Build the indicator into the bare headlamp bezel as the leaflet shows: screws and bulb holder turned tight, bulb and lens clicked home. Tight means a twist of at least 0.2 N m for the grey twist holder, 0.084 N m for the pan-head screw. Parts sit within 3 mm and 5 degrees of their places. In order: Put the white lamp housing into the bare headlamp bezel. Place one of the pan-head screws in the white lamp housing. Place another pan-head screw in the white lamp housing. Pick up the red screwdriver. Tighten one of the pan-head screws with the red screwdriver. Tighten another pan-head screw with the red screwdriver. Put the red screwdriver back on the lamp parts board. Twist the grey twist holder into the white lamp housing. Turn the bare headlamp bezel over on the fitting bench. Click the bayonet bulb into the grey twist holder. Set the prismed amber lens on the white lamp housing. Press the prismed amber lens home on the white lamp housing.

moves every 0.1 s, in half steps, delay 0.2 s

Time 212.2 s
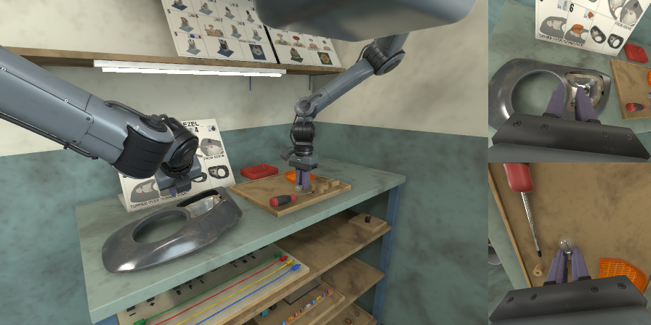C516 R554584477502600502432500574014e612469469 L458554403482568571589481542024e411473315

R495442497498500502500 L568482561496552501500
R474438483496502509500 L580478569496560503500e484466569
R448442468492504520500 L584478570496566503500e488464588
R427456454490506529500 L584478570496568501500e496464599
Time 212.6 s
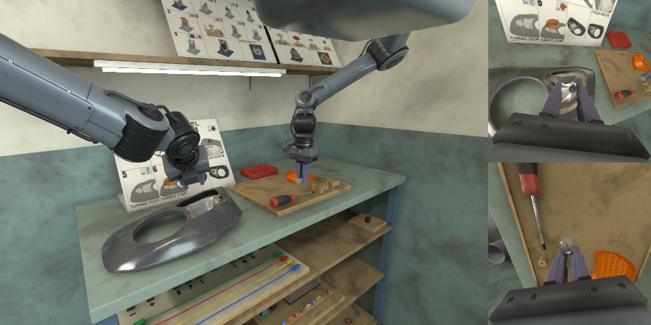C516 R553573477500600502432499574014e616463470 L470551414503569572598482513034e408468325

R417470444487506533500 L582478569494566501500
R412478441485506536500 L579478563495564503500
R411476443485508536500 L571480559495558503500
R412476443487508535500 L552484542496542501500
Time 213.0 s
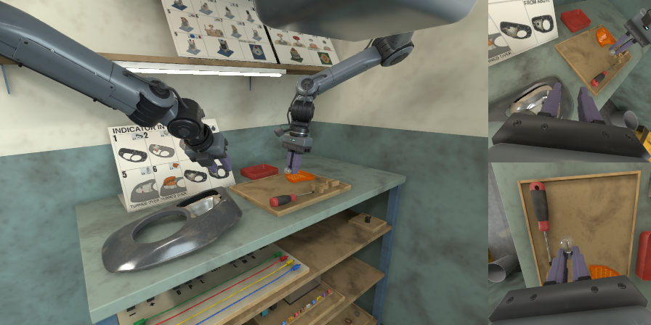C516 R537564466479597494437491577014e618464469 L488546429536571561592484465034e409462348

R412474443487506537500e501514494 L532490526498526500500
R414476442487506535500 L514496509498514500500
R420476447488506533500 L505498503500504500500
R438482460491504526500
